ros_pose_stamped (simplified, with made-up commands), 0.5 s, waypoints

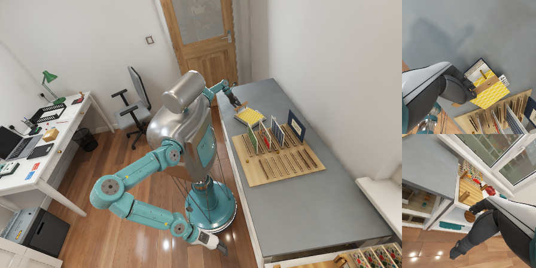R 323 -467 163, 0 0 -100, 100 0 0, 96, tips 15 -12 123, 21 106 124, 4 106 125. L 166 606 90, 82 -55 -17, 16 -7 99, 0, tips 15 -39 124, 22 -52 126, 4 -55 125. Base. Camera 549 -661 1076, -40 61 -68, 91 37 -20
right_pose: {position: {x: 0.3226, y: -0.4667, z: 0.1629}, orientation: {x: -0.707, y: -0.707, z: -0.001, w: 0.000}}
right_gripper: {position: 0.0960}
right_thumb: {thumb_x: 0.0150, thumb_y: -0.0120, thumb_z: 0.1231}
right_index: {index_x: 0.0212, index_y: 0.1056, index_z: 0.1243}
right_middle: {middle_x: 0.0040, middle_y: 0.1063, middle_z: 0.1253}
left_pose: {position: {x: 0.1663, y: 0.6060, z: 0.0901}, orientation: {x: 0.668, y: 0.371, z: 0.295, w: 0.573}}
left_gripper: {position: 0.0001}
left_thumb: {thumb_x: 0.0147, thumb_y: -0.0385, thumb_z: 0.1241}
left_index: {index_x: 0.0217, index_y: -0.0523, index_z: 0.1262}
left_middle: {middle_x: 0.0039, middle_y: -0.0549, middle_z: 0.1251}
base: {forward: 0.0000, left: 0.0000, turn_left: 0.000}

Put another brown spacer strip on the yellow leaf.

left_pose: {position: {x: 0.1673, y: 0.6062, z: 0.0834}, orientation: {x: 0.654, y: 0.401, z: 0.279, w: 0.578}}
left_gripper: {position: 0.0000}
left_thumb: {thumb_x: 0.0160, thumb_y: -0.0465, thumb_z: 0.1221}
left_index: {index_x: 0.0204, index_y: -0.0456, index_z: 0.1239}
left_middle: {middle_x: 0.0041, middle_y: -0.0526, middle_z: 0.1241}
base: {forward: 0.0001, left: -0.0001, turn_left: 0.000}
